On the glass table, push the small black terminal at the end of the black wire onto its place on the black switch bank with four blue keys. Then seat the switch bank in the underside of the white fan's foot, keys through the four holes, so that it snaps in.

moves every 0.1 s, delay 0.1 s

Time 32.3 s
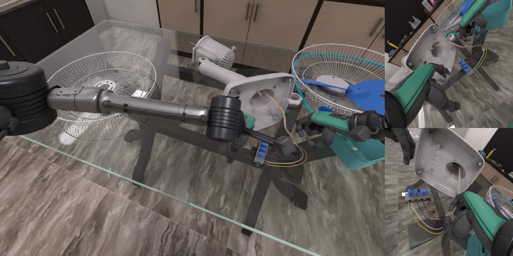C551 R580621333479598498460494591005t517532606i518562608m507543574r490540566l479539560e610575229 L528606321500600500448500415080t515501624i523406625m506405625r490460566l479461560e429549307

R490503500500502484500 L468495499e469491491
R490504500500502484500 L471495499e472493490
R490504499500503484500 L475497498e475495489
R490504499500503484500 L480497499e481495490
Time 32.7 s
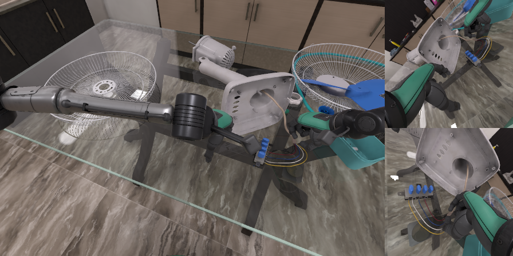C551 R577623333503600498463503593005t517532606i518562608m507543574r490540566l479539560e609575231 L514604321500600500448500415080t515501624i523406625m506405625r490460566l479461560e415546303

R490506499500502484500 L485498499e486495493
R492508499500502483500 L492499500e492498496
R493508500500502483500
R493507500500502484500
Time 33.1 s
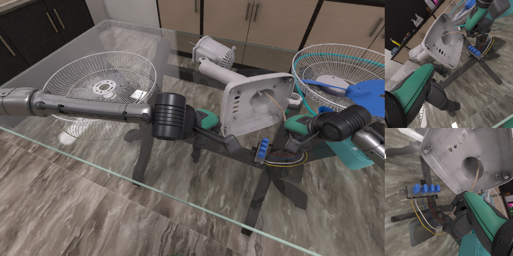C551 R574626332527596497468512594005t517532606i518562608m507543574r490540566l479539560e606578235 L508603321500600500448500415080t515501624i523406625m506405625r490460566l479461560e409544300

R493508499499502486500 L500500499
R495510500500502490500
R497512500500501494500
R499508499
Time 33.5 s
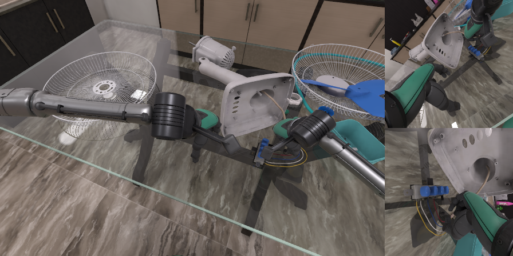C551 R572629332546589496475518595005t517532606i518562608m507543574r490540566l479539560e601581239 L508603321500600500448500415080t515501624i523406625m506405625r490460566l479461560e409544300

R500503499500500499500
hold
hold
R500502501
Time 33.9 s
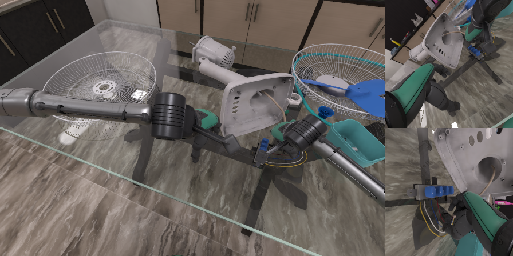C551 R572631332548588495475519595005t517532606i518562608m507543574r490540566l479539560e600581240 L508603321500600500448500415080t515501624i523406625m506405625r490460566l479461560e409544300

R501505501
R501506501
R500505501
R500503500
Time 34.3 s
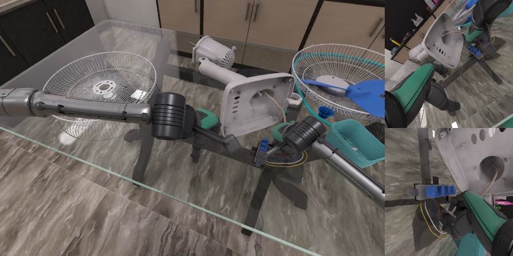C551 R572633333548588495475519595005t517532606i518562608m507543574r490540566l479539560e599582240 L508603321500600500448500415080t515501624i523406625m506405625r490460566l479461560e409544300

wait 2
R500500499
R499499499
R499499499
R498500498i499500500
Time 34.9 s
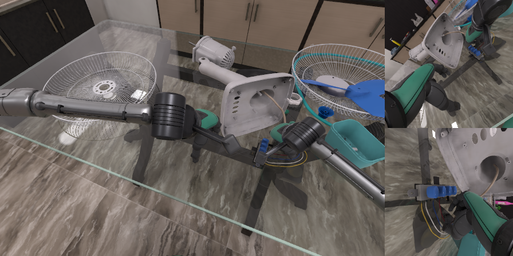C551 R572633333548588495475518595005t517532606i518562608m507543574r490540566l479539560e599582240 L508603321500600500448500415080t515501624i523406625m506405625r490460566l479461560e409544300

hold
hold
hold
Rt500505500i500495500
hold
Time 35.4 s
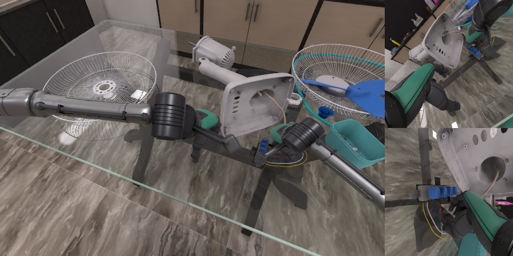C551 R572633332548588495475519595005t517532606i518562608m507543574r490540566l479539560e599582240 L508603321500600500448500415080t515501624i523406625m506405625r490460566l479461560e409544300

Ri501495500
Ri501495500
Ri501495500
Rt500501500i500495500
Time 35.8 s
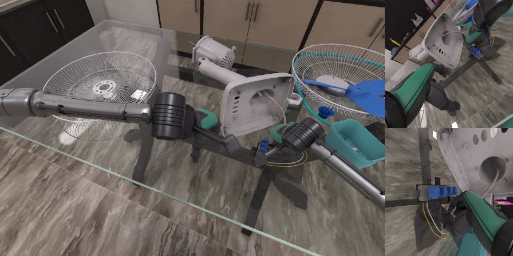C551 R572633332548588495475519595000t517537606i519555608m507543574r490540566l479539560e599582239 L508603321500600500448500415080t515501624i523406625m506405625r490460566l479461560e409544300

Rt500499499i500499499
Rt501502498i501498498m500500499r500501498l500500499
Rt501505497i501496497m500500497r500500497l500500497
Rr500500497
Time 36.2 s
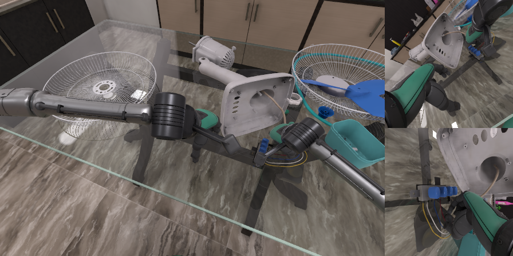C551 R572633332548588495475519595000t517536606i519553608m507543574r490540566l479539559e599582240 L508603321500600500448500415080t515501624i523406625m506405625r490460566l479461560e409544300

Ri500495498m500500497r500500497l501500497
Rt501506498m500500497r500500497
Ri501495497m500500497r500500497l501501498
Rm500500497r500500497l500500498
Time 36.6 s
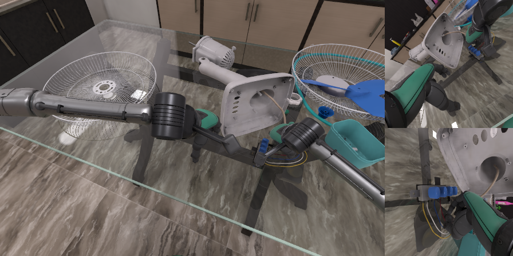C551 R572633332548588495475519595000t518536606i519553608m507544570r490540562l479539556e599582240 L508603321500600500448500415080t515501624i523406625m506405625r490460566l479461560e409544300

hold
Rm500500497r500501497l500500498
hold
R501499500500499503500m500500497l500501498
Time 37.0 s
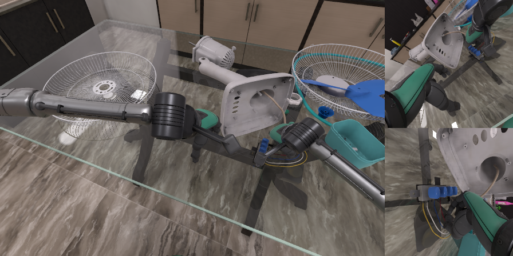C551 R572633332548588495475519595000t518537606i519553608m507544566r490540559l479540553e599582240 L508603321500600500448500415080t515501624i523406625m506405625r490460566l479461560e409544300

R502498500501498509500
R503497500501498513500t500506497m500501498r499501499l500501499
R502497500500498514500
R502498500500497513500
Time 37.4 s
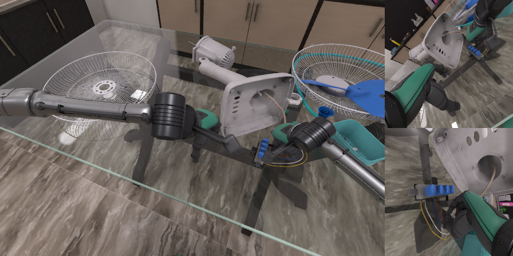C551 R572633332538592497471515595000t518537606i519553608m507544563r490541557l478541551e602581237 L508603321500600500448500415080t515501624i523406625m506405625r490460566l479461560e409544300

R503500501501497513500i501494497r500502499l500501499
R503501501501498514500
R503501500501498514500
R503500500501497513500
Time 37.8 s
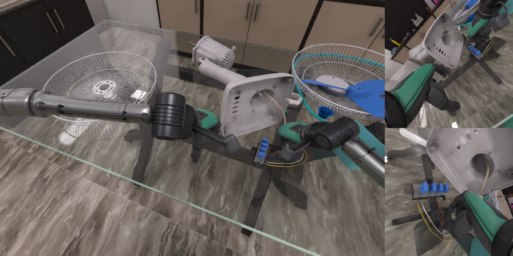C551 R572633333519598499465508594000t517537606i519553608m507545562r490543556l478542551e605579233 L508603321500600500448500415080t515501624i523406625m506405625r490460566l479461560e409544300

R503500500500497513500
R502501500500499510500
hold
R500500500
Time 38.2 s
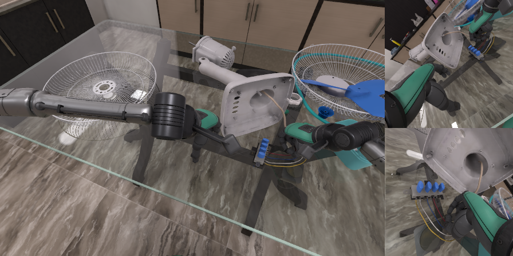C551 R572634333501600500462500592000t517537606i519553609m507545562r490543556l478542550e607578231 L508603321500600500448500415080t515501624i523406625m506405625r490460566l479461560e409544300

hold
hold
R501497500500500503500t501507496i502493495 L507501502500499500500
R503493500500500507500 L515502504
R505491500499501510500t501508496i501492495 L523503505500498500500
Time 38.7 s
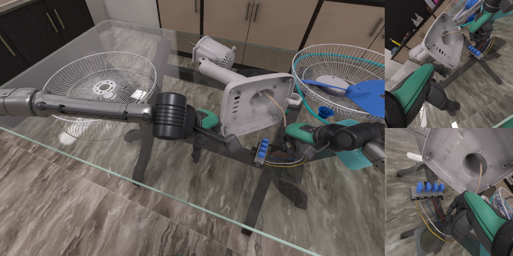C551 R573633333498600500462499592000t518537606i519553608m507545562r490543556l478542550e607578231 L509603321500600500448500414080t515501624i523406625m506405625r490460566l479461560e410545300

R506490500499502512500 L529503507
R507491500499503515500 L534504508500498500500
R508492501499503516500 L538505508500497500500e540505513
R509494501499502516500 L540505509501497500500e543504511
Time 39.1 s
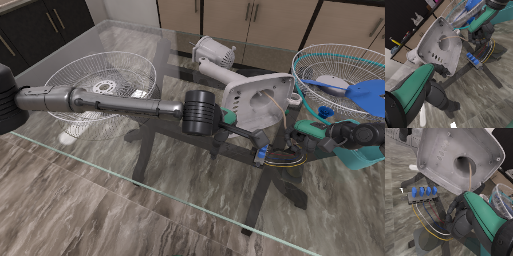C551 R574629333480598499465494593000t517537607i519553608m507545562r490543556l478542550e609577229 L521605324500600499451500413080t515501624i523406625m506405625r490460566l479461560e423548305

R508495500499502517500 L541505510501497500500e543505508
R507495500499503516500e499501499 L539509509501497499500e541507504
R506495500499502514500 L536514508500498499500
R506495501500502511500 L530517507500498500500
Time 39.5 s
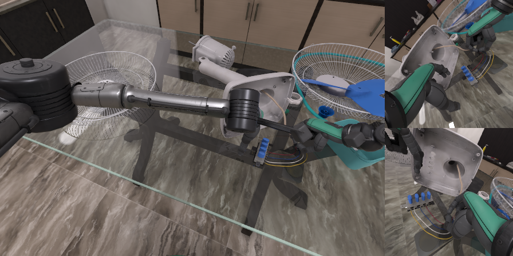C551 R577626333457590499471487595000t517536607i519552608m507545562r490543556l478542550e608577228 L538608328500600500455500411080t515500624i523406625m506405625r490460566l479461560e441550309

R503498500500501508500 L524519507
R502499500 L518517505501499499500
L513512504
R499499500500500500500 L507506502
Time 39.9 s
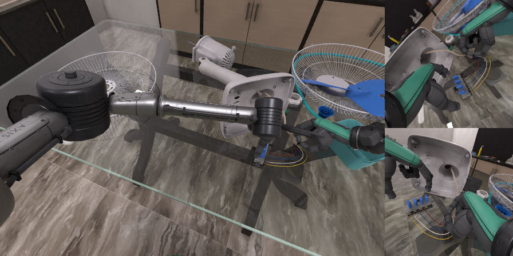C551 R578625333446584500474484595000t517536607i519552608m507545562r490543556l478542550e607579228 L550615330500600499457499410080t515500624i523406625m506405625r490460566l479461560e453554307

hold
hold
hold
hold
L502508501
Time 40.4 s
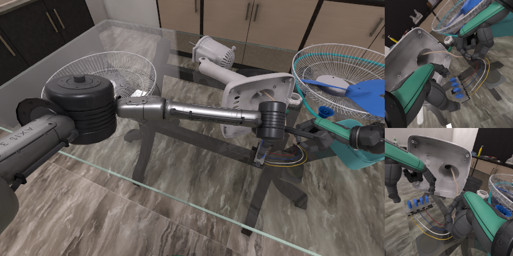C551 R578625333446584500474484595000t517536607i519552608m507545562r490543556l478542550e607579228 L552617331500600500457500410080t515500624i523406625m506405625r490460566l479461560e455555306

L505517502
L504519501500500501500
L502516500e505504498
Rt502509495i501493496 L500509500e502501499
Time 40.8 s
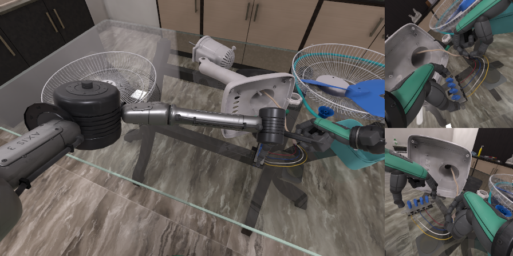C551 R578625333446584500474484595000t517536607i519552608m507545562r490543556l478542550e607579228 L553623331500600500457500410080t515500624i523406625m506405625r490460566l479461560e458558305

hold
hold
hold
Lt500497500i500504500m500503500
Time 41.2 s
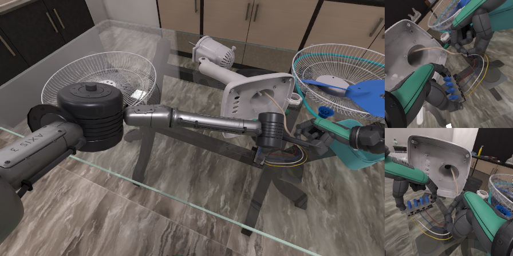C551 R578625333446584500474484595000t517536607i519552608m507545562r490543556l478542550e607579228 L553625332500600500457500410080t515500624i523406625m506405625r490460566l479461560e458558305

L500500500t500495500i500506500m500505500
Li500506500m500505500
Lt500495500i500506500m500505500
Lt500495500i500506500m500505500
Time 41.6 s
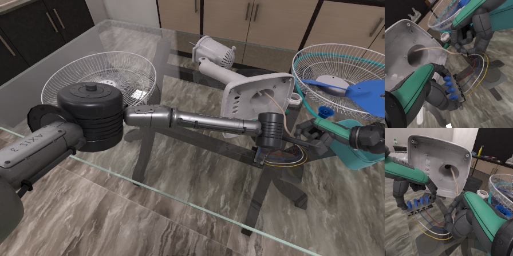C551 R578625333446584500474484595000t517536607i519552608m507545562r490543556l478542550e607579228 L553625332500600500457500410070t515496624i523412625m506410625r490460566l479461560e458558305

Li500506500m500505500
Lt500496500i500506500m500505500
Lt500501500i500505500m500505500
Li500501500m500505500
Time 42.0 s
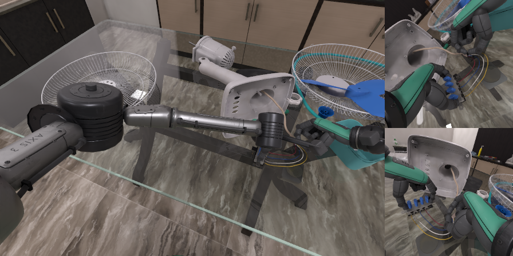C551 R578625333446584500474484595000t517536607i519552608m507545562r490543556l478542550e607579228 L553625332500600500457500410062t515493624i523418625m506415625r490460566l479461560e458558305

Lt501483499i500506500m500506499r500500499l500500499
Lt502464494i499514498m500513497r500500497l501500497
Lt504452488i498521496m499520494
Lt504455489i498523496m499522494r500500497l501499497
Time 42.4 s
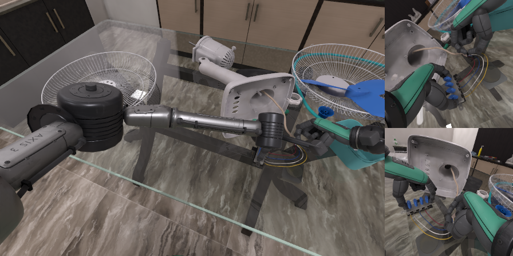C551 R578625333446584500474484595000t517536607i519552608m507545562r490543556l478542550e607579228 L553625332500600500457500410060t514492624i524419625m506416625r490460564l479461558e458558305

Lt505454488i498526495m499524494r500500497
Lr500500497l500500498
Lr500500497l500500498
hold
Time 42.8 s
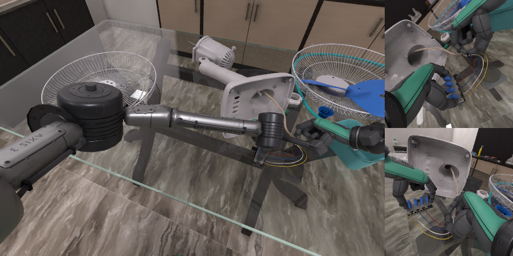C551 R578625333446584500474484595000t517536607i519552608m507545562r490543556l478542550e607579228 L553625332500600500457500410059t514491624i523418626m506415626r490460560l479460555e458558305

Lm500525493r500499497l500499498
hold
hold
R501497499499501503500 L499496499499500496500r499499499l500499499
R502493498499501505500 L499491498498499493500
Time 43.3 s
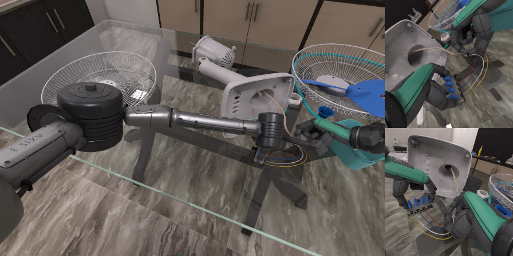C551 R578625333446584500474484595000t517536607i519552608m507545562r490543556l478542550e607579228 L553625332500600500457500410059t514491624i524418626m506415626r490459557l479459552e458558305

R503489497499501508500 L498485499498499489500
R504487496499502510500 L497482498498499487500r500498499l500500499
R504485495498502511500 L497480497497499485500
R504484495498502513500 L498479497496499484500e474500500
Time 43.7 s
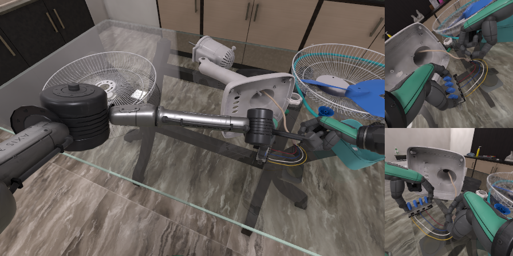C551 R579621332437578500479483596000t517537607i519552608m507545562r490543556l478542550e607579227 L553620331515599498459504409059t514491624i524418626m506415626r490458557l478458551e450559305

R504483496498502513500 L498480498497499484500
R503484495498502513500 L498483497497499484500
R504484495498503513500 L500488495496499484500
R504484495499503513500 L503493495497499484500
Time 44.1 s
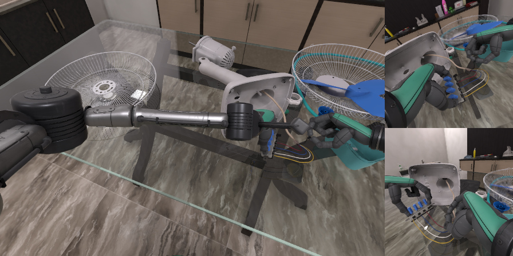C551 R580613330423564500485482597000t517537607i519552608m507545562r490543556l478542550e607579225 L553611329538592493461509408059t514491624i524418626m506415626r490457556l478459551e439560305

R503485496499502513500t503509495i501494497 L504496494497499484500
R503489495498502514500 L504497494497499484500
R503491496498502514500 L504496494497499484500
R502492496498502513500 L504496494497499484500e491516488
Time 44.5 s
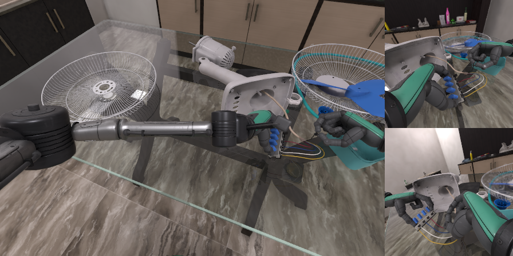C551 R581606328412548503493482598000t518537607i519553609m507545562r490543556l478542550e606581223 L555608327559580489465513407059t514491624i524418626m506415626r490457556l478459551e433567300

R501492496498502513500 L505496494497499484500t507454487
R501492496498502513500 L505496495497499484500
R501492496498502513500 L505497495497499483500
R502493496499502513500 L505497494497499483500
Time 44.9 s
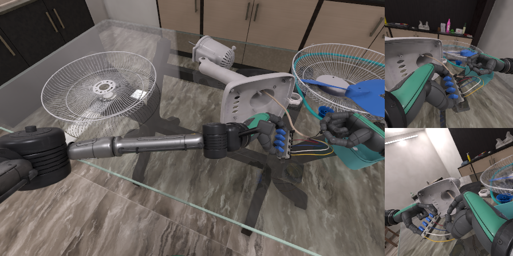C551 R582602327405530504499484599000t518537607i519553609m507545562r490543556l478542550e604583222 L558606324576563486470516406059t515491624i524418626m506415626r490457556l478459551e429574294

R501493496499503513500 L505496493497499484500
R501493496498503513500e496504494 L505496494496499484500
R501492496498502513500t501508496i502492495e497503495 L505497494496499484500
R501492496498502513500 L506497494497499484500
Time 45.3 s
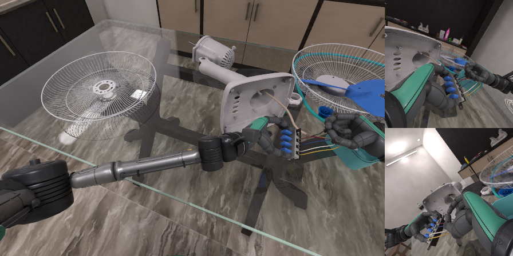C551 R582598325401510508507487599000t518537607i519553609m507545562r490543556l478542550e602585220 L560603322589542484475517405059t516491624i524418626m506415626r490457556l478459551e430586283

R500493496499502513500 L506497494497498484500
R501493496499502513500 L506496494497498484500
R500494497498502512500 L505497494497499484500
R498493498499502510500 L505497494497499486500
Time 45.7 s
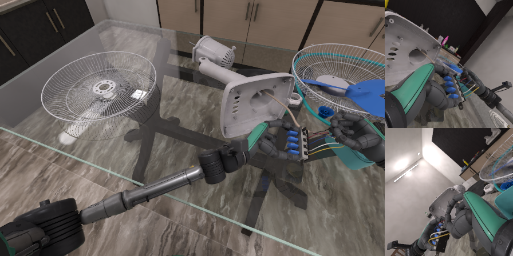C551 R583594324401491511512491599000t518537607i521552609m507545562r490543556l478542550e599588217 L563601319597519484481518403059t516491624i524418626m506415626r490457556l478459551e436597267

R492496499499501507500 L504498496498499489500
R487498500499500504500 L503498497499499492500
R490499501 L501499498499499495500
hold
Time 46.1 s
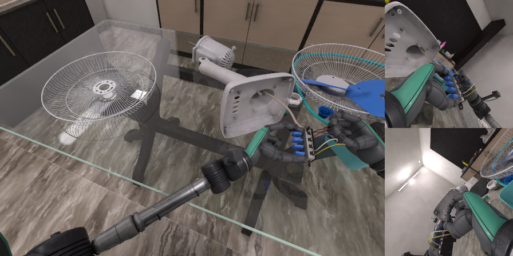C551 R580592323403480513514494599000t518537607i521552609m507545562r490543556l478542550e596590215 L565600317599502485485518403059t516491624i524418626m506415626r490457556l478459551e443601256

L501499500t505455488m499525493
hold
hold
hold
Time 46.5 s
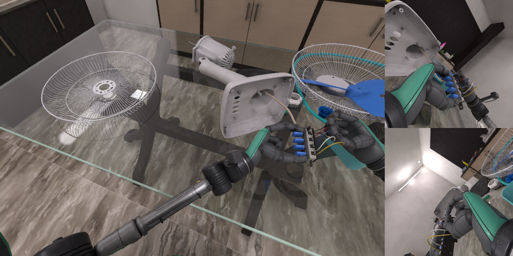C551 R579592324403480513514494599000t518537607i521552609m507545562r490543556l478542550e596590215 L565600317599500486486517402059t515491624i523418626m506415626r490457556l478459551e444602255

R499501499498501501500 L499499500497500500500
R498501500494501501500 L498499499494500501500
R497502500491501502500 L497499498491500501500
R496502500489501503500 L497498499489501501500
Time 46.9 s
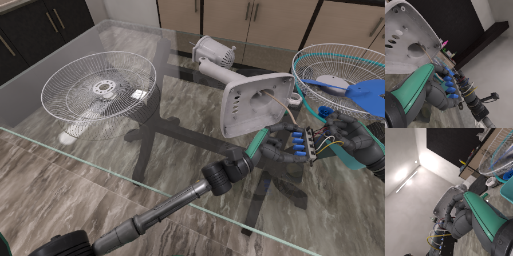C551 R578592324403480515515500599000t518537607i521552609m507545562r490543556l478542550e596590214 L564600317599500486486511402059t515491624i523418626m506415626r490457556l478459551e443601256

R495503500487502503500 L497498499487501501500
R495502500486502503500e513489488 L496498499486501502500
R495502500486502503500 L496498499485501502500
R495502500486502503500 L496498499485500501500
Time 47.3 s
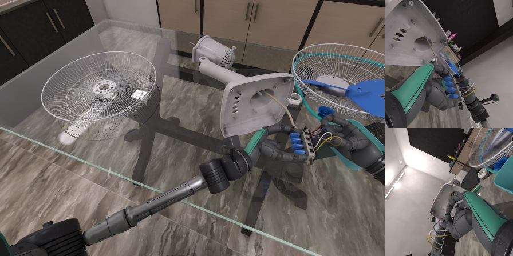C551 R576593324405478522517520596000t518537607i521552609m507545562r490543556l478542550e600587209 L563599317599499484484491402059t516491624i523418626m506415626r490457556l478459551e437599261

R495502500486502502500 L496498499486500502500e489492517
R495502500486502502500 L497497500486501502500
R495502500486502503500 L497498500485501502500
R495502500486502503500 L496498500485501501500
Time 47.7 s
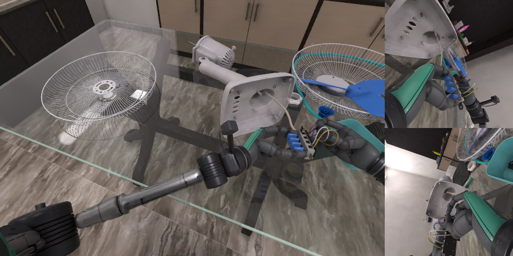C551 R574595324406480529519541589000t518537607i521552609m507545562r490543556l478542550e606581206 L562598317599498484485469406059t516491624i523418626m506415626r490457556l478459551e433596268

R495501499486502502500 L496497500486501501500t504455488
R495501500486502502500 L497497500486501502500
R495501500487502502500 L497497501487500502500
R495500500488502501500 L497498501488500501500
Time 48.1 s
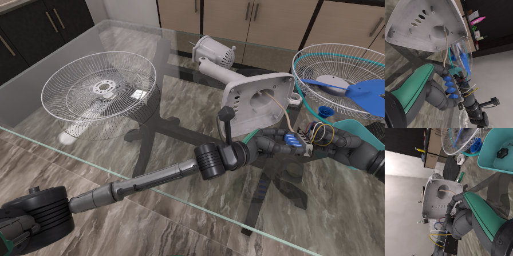C551 R572596325408483536519560578000t518537607i521552609m507545562r490543556l478542550e613573205 L560597317599497484485449416059t515491624i523418626m506415626r490457556l478459551e430592274

R496500500491502501500 L497498501491501501500e495491511
R498500500493501501500 L498498500494501501500
L499498500
L500500500499500500500
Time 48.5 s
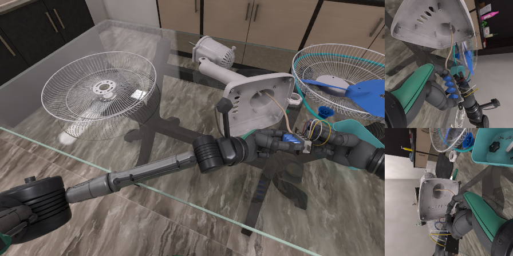C551 R571596325409486540520569569000t518537607i521552609m507545562r490543556l478542550e618565206 L559596317599496484485438423059t515491624i523418626m506415626r490457556l478459551e428589278

hold
hold
R500500498497500500500 L500499498497500500500
R499500497493501500500 L500498497493499500500
R500501495490501500500 L500498495491499500500
